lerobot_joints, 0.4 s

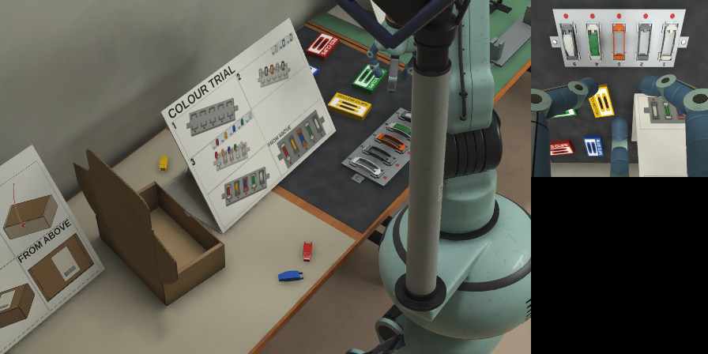R joints 42 6 129 6 40 -106, 253 -233 1001, -1 -1 -100, 51 86 -1, 48, tips 0 -32 146, 28 15 147, -28 16 147. Torso joints 289. Base. Camera -415 1060 2131, 44 -55 -71, -78 -62 0
{"j1.pos": 41.7, "j2.pos": 6.2, "j3.pos": 129.1, "j4.pos": 6.4, "j5.pos": 39.7, "j6.pos": -106.1, "grip.pos": 34, "thumb_x.pos": 0.0, "thumb_y.pos": -32.1, "thumb_z.pos": 146.5, "index_x.pos": 28.2, "index_y.pos": 14.9, "index_z.pos": 146.6, "middle_x.pos": -27.6, "middle_y.pos": 16.3, "middle_z.pos": 147.0, "t1.pos": 288.7, "forward.pos": 0.0, "left.pos": 0.0, "turn_left.pos": 0.0}

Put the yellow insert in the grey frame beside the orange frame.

{"j1.pos": 29.3, "j2.pos": 4.4, "j3.pos": 118.1, "j4.pos": 4.4, "j5.pos": 51.9, "j6.pos": -57.2, "grip.pos": 32, "thumb_x.pos": 0.0, "thumb_y.pos": -30.6, "thumb_z.pos": 146.4, "index_x.pos": 27.0, "index_y.pos": 14.8, "index_z.pos": 146.6, "middle_x.pos": -26.7, "middle_y.pos": 15.3, "middle_z.pos": 147.0, "t1.pos": 288.7, "forward.pos": 0.0, "left.pos": 0.0, "turn_left.pos": 0.0}
